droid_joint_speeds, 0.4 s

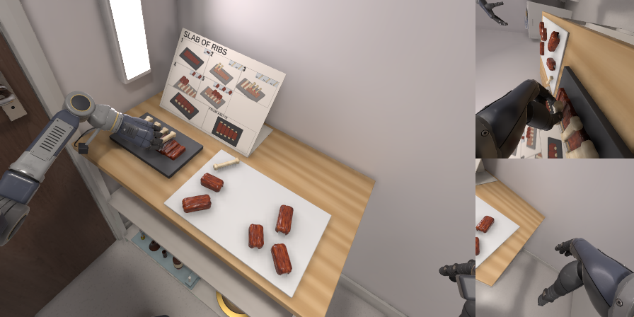R joints 76 71 -48 105 68 -99 12, 445 -390 262, 0 0 -100, 100 0 0, 96, tips 15 -12 123, 21 106 124, 4 106 125, -13 107 122, -28 104 102. L joints 73 38 -54 81 82 -78 -122, 529 346 60, 71 -2 -71, -1 100 -3, 1, tips 17 -35 124, 17 -58 125, 7 -45 63, -10 -43 56, -22 -42 51. Torso joints 528. Base. Camera 155 -128 669, 59 29 -75, 56 -82 12

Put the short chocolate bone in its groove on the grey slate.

[0.00, 0.00, 0.00, 0.00, 0.00, 0.00, 0.00, 0.00, 0.000, 0.000, 0.000, 0.000, 0.000, 0.000, 0.000, 0.000, 0.000, 0.000, 0.000, 0.000, 0.000, 0.000, 0.000, -0.01, -0.02, 0.00, -0.02, 0.00, 0.02, -0.04, 1.00, 0.000, 0.000, 0.000, 0.000, 0.000, 0.000, 0.000, 0.000, 0.000, 0.000, 0.000, 0.000, 0.000, 0.000, 0.000, 0.000, 0.000, 0.000, 0.000]
